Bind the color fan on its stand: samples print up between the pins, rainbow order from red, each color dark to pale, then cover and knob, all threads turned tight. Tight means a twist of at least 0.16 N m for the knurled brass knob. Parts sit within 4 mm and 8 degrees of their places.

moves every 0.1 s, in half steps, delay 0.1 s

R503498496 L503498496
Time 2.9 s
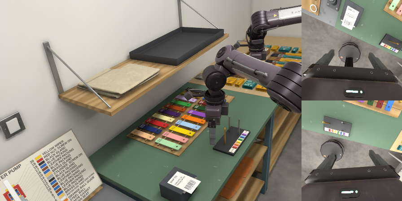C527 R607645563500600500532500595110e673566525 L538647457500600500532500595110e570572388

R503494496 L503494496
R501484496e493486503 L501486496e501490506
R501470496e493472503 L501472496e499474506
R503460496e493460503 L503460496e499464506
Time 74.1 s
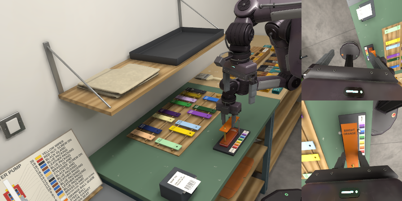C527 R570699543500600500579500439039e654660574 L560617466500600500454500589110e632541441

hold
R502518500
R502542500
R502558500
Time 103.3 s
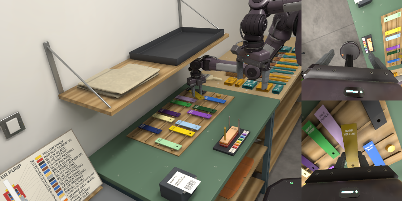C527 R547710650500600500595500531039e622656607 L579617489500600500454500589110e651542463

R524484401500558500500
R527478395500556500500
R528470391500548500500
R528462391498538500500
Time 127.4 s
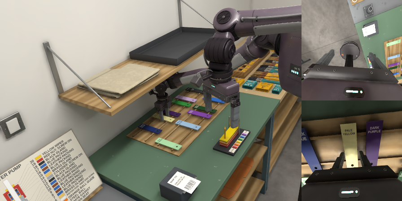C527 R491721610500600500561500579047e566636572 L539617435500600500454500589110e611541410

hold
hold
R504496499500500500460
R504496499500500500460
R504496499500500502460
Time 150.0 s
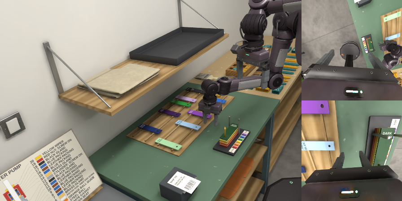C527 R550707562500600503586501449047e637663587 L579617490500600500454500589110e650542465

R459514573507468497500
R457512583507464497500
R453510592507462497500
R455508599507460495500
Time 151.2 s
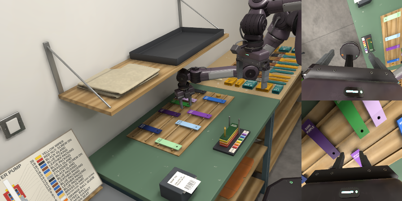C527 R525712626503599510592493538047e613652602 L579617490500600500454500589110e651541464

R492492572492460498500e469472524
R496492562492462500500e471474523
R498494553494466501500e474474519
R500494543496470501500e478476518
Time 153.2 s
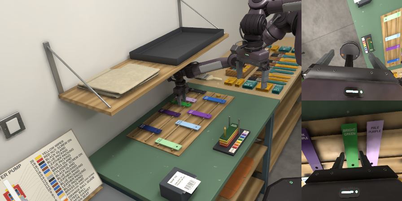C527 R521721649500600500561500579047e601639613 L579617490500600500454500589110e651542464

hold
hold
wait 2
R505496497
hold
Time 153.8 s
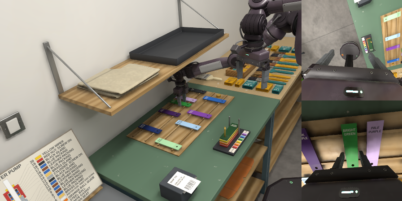C527 R521721649500600500561500579047e600639613 L579617490500600500454500589110e651541464

hold
hold
R504496499500500500460
R504496499500500500460
R504496499500500500460
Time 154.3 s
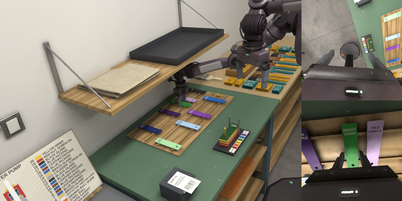C527 R521721649500600500561500579047e600639613 L579617490500600500454500589110e651542464

R507496497500500500460
hold
hold
R505486497
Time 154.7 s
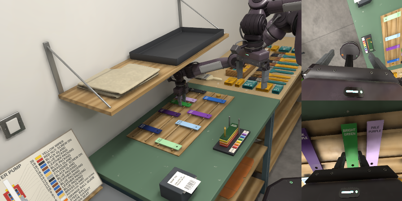C527 R521721649500600500561500579039e601639613 L579617490500600500454500589110e651542464

R505464497
R512450490500506500500
R527456477500514500500
R544466462502524502500
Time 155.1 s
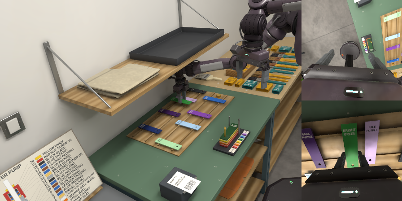C527 R522715649500600500563500578039e604643611 L579617490500600500454500589110e651541464

R562472447503534505500
R576476436503542505500
R586476428500548500500
R591474423497550495500
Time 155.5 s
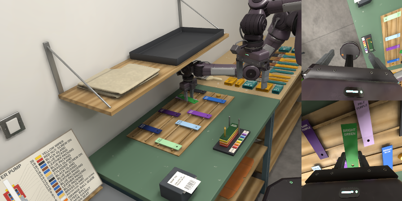C527 R534708638497600502580501561039e620656602 L579617490500600500454500589110e651541464

R594474421495552495500
R594476421496552497500
R594474419498552498500
R594474419498554498500
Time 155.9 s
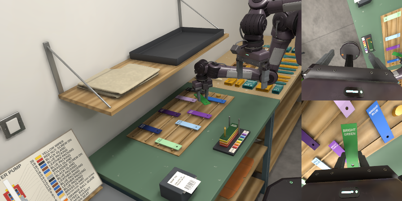C527 R554703621499600501597500526039e640662599 L579617490500600500454500589110e650542465

R594474421498554500500
R592476421500552500500
R592474421500552498500
R593474423500552498500
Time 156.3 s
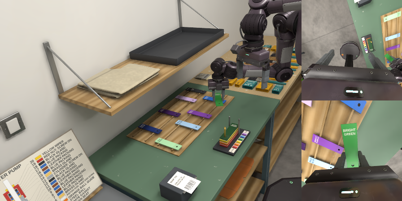C527 R573697604499600500599501486039e659662606 L579617490500600500454500589110e650542465

R593476423498552500500
R588478426498550500500
R571480441500540500500
R551486457500528498500
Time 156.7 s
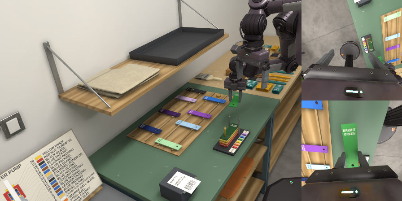C527 R593691587500600500586500450039e671655619 L579617490500600500454500589110e650542465

R527494477500516498500
hold
R502500498
hold
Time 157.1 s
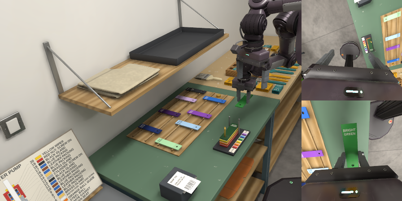C527 R599690581501600500579500438039e671652625 L579617490500600500454500589110e650542465

hold
hold
R502500500
R502500502
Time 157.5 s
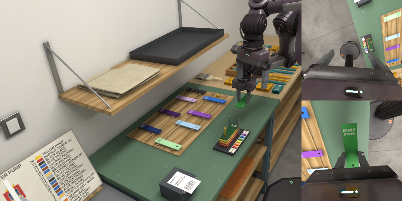C527 R599690581501600500579500438039e671652625 L579617490500600500454500589110e650542465

hold
hold
hold
B502501500
B509505500
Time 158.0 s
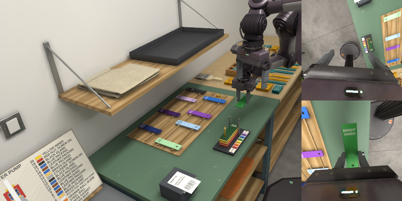C527 R599690581501600500579500438039e672652624 L579617490500600500454500589110e650542465

B520510500
R499500494500500500500 B530514499
B538518499
B544521500
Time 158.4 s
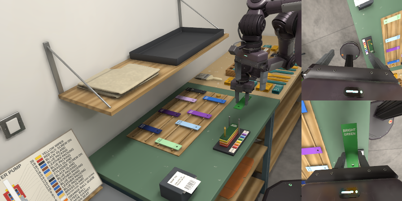C527 R595690575500600500579500438039e666652617 L575616484500600500454500589110e645542458

B546522500
B546522500
B544521499
B539519499
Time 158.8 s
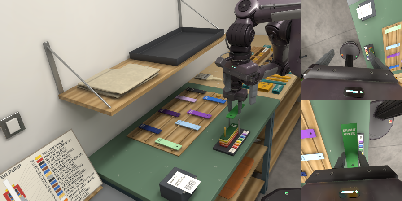C527 R580690556501600500579500438039e653652600 L560618464501600500454500589110e632542440

B532515499
B524511500
B515507500
hold
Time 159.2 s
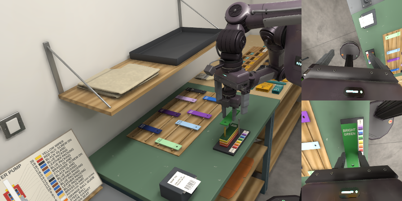C527 R571690543501600500579500438039e644652587 L550617452500600500454500589110e622541427

hold
R509512508 B500500500
R509524508500498502500
R504518501
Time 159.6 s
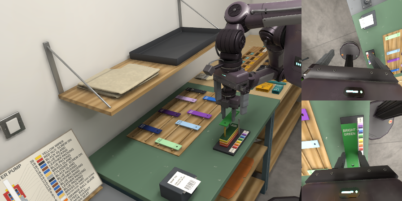C527 R571691544500600500579500438039e644652585 L550616452500600500454500589110e621541426

hold
hold
hold
hold
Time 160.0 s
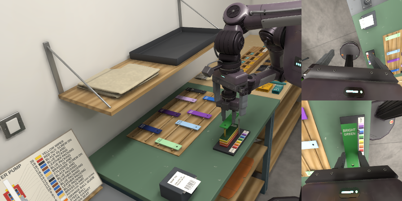C527 R571694543500600500579500439039e646652584 L549617451501600500454500589110e620542426

hold
R503500496
R501500494
R501500496
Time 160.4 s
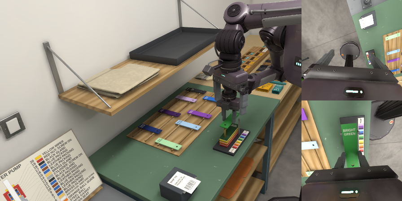C527 R571694544500600500579500439039e646652584 L549617451500600500454500589110e621542426

R502500498
R502500498
hold
R502502498
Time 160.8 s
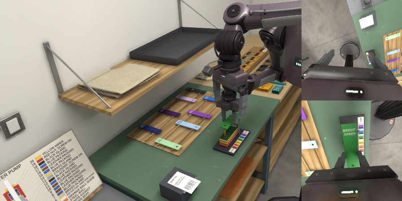C527 R571694543500600500579500439039e646652583 L549617451500600500454500589110e620542426

R502508498
R502510500
R504510501
R504510501
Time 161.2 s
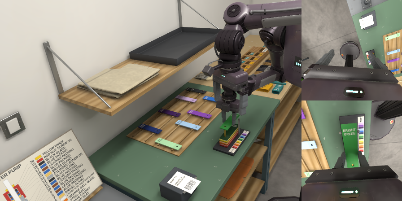C527 R571696543500600500579500439039e647652582 L549617451500600500454500589110e620542426

R504510499
R502510500
R502510500
R504508501
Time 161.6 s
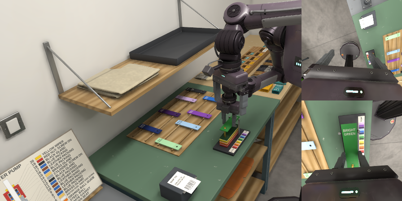C527 R571698543500600500579500439039e648653581 L549617451500600500454500589110e620542426

R504506499500500498500
hold
hold
hold
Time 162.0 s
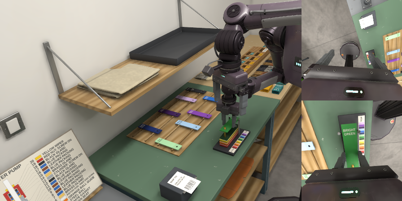C527 R571699543500600500579500439039e648653580 L549617451500600500454500589110e620542426

R504520501
R502542500
R502546500
R502538500
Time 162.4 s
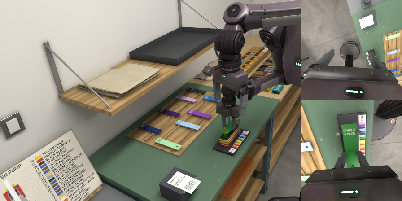C527 R571704543500600499579499439039e650654576 L549617451500600500454500589110e621542426

R502520498
hold
hold
R502500498500500502510
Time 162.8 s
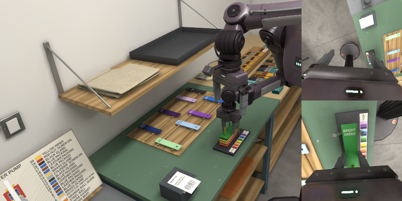C527 R571709543501600500579500439039e651655572 L549617451500600500454500589110e620542426

R502500498500500502508
hold
hold
hold
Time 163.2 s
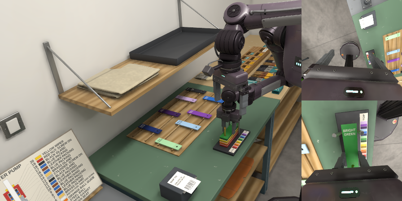C527 R571709543500600501579500439039e651654573 L549617451500600500454500589110e620542426

hold
R502494500
R502478502
R497462505
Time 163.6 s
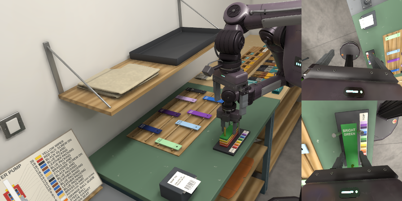C527 R571709543500600500579500439047e652654572 L549617451500600500454500589110e620542426

R478470516
R457486530
R434496542500494500500
R417500546500486500500
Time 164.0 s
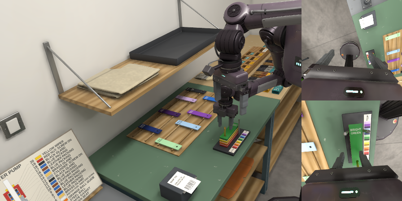C527 R566703547500600500579500439047e647656574 L549617451500600500454500589110e620542426

R414502530500470500500
R417504506500454500500
R420506492500444500500
R421506486502438502500
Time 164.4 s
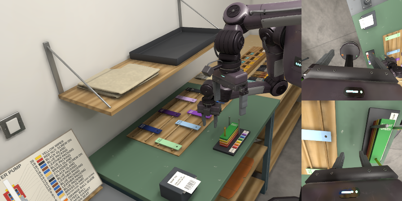C527 R547704553501600500591499458047e632662565 L549617451500600500454500589110e620542426

R422506484502436502500
R420506484500438502500
R420506484500438502500
R420506484500438502500
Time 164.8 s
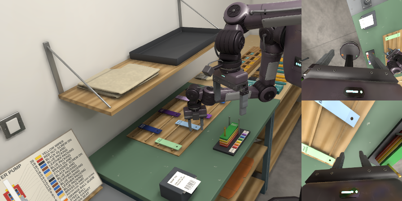C527 R529706550501600500600499504047e616663557 L549617451500600500454500589110e621542426

R419506486500438502500
R420506484500438502500
R422506484500438500500
R426504485500442500500
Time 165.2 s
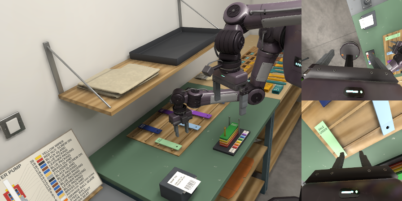C527 R510708547500600500586500550047e600661551 L549617451500600500454500589110e621542426

R441502488500452502500
R461500492500466502500
R480500496500484502500
R496498499500496502500
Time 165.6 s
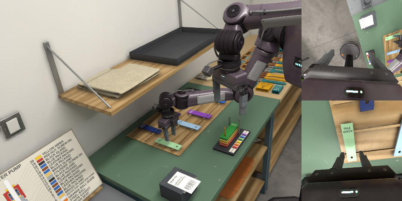C527 R496710544501600500562500578047e587655549 L549617451500600500454500589110e621541425

hold
R504496499
R504500499
R502522500
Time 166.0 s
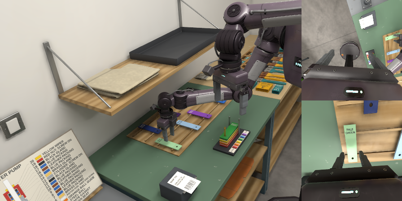C527 R495710544500600500561500579047e586655548 L549617451500600500454500589110e621541425

R502544500
R504546501
R504540499
R504522499
